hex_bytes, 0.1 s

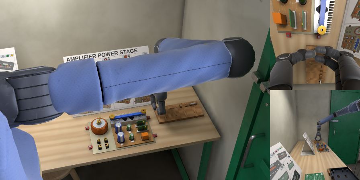R 105 1113 1152, 0 100 6, -22 -6 97, 0, tips 0 -12 159, 15 10 160, -15 10 159. Base. Camera 1180, 0 65 76, 100 1 0

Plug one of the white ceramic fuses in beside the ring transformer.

94F7A07D67D07F8801FFF800800800800800800800800800800800800
